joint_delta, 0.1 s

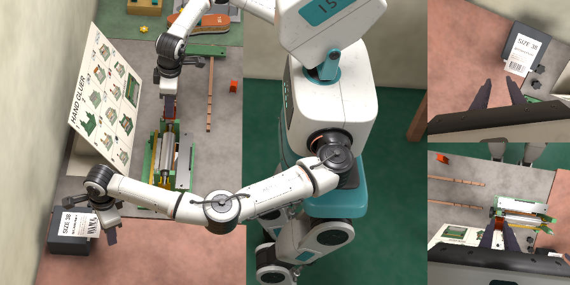R joints 106 21 -96 89 -75 91 -111, 469 -67 211, 0 -1 -100, 3 100 -1, 22. L joints 88 30 -86 49 -93 91 46, 618 301 116, 0 -1 -100, 46 -89 0, 43. Torso joints 357. Base. Camera 407 1136 1616, -4 -61 -79, -100 -1 5

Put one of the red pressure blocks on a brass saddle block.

R489503495507491488505478 L500501500501500500500500 B500500500
